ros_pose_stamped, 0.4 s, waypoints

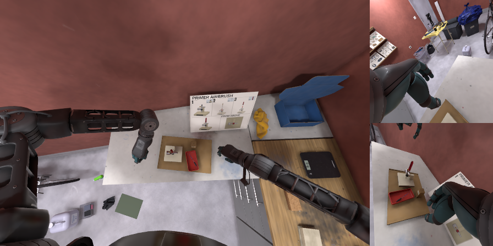R 334 -191 229, 0 1 -100, 64 77 1, 22, tips 15 29 125, 24 65 126, 6 65 125, -10 41 66. L 309 223 277, -2 -1 -100, 93 -37 -2, 60, tips 15 -10 124, 24 -84 125, 7 -84 125, -10 -40 66. Base. Head 6 69. Camera 216 6 970, 36 4 -93, 11 -99 0
right_pose: {position: {x: 0.3337, y: -0.1911, z: 0.2288}, orientation: {x: -0.342, y: -0.940, z: -0.004, w: 0.001}}
right_gripper: {position: 0.0218}
right_thumb: {thumb_x: 0.0150, thumb_y: 0.0285, thumb_z: 0.1246}
right_index: {index_x: 0.0238, index_y: 0.0653, index_z: 0.1257}
right_middle: {middle_x: 0.0060, middle_y: 0.0654, middle_z: 0.1253}
right_ring: {ring_x: -0.0104, ring_y: 0.0406, ring_z: 0.0656}
left_pose: {position: {x: 0.3091, y: 0.2230, z: 0.2769}, orientation: {x: -0.828, y: -0.561, z: 0.011, w: 0.004}}
left_gripper: {position: 0.0597}
left_thumb: {thumb_x: 0.0153, thumb_y: -0.0097, thumb_z: 0.1242}
left_index: {index_x: 0.0239, index_y: -0.0844, index_z: 0.1251}
left_middle: {middle_x: 0.0066, middle_y: -0.0843, middle_z: 0.1249}
left_ring: {ring_x: -0.0098, ring_y: -0.0403, ring_z: 0.0656}
base: {forward: 0.0000, left: 0.0000, turn_left: 0.000}
head: {pan: 0.106, tilt: 1.199}

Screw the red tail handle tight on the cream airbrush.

finished: true
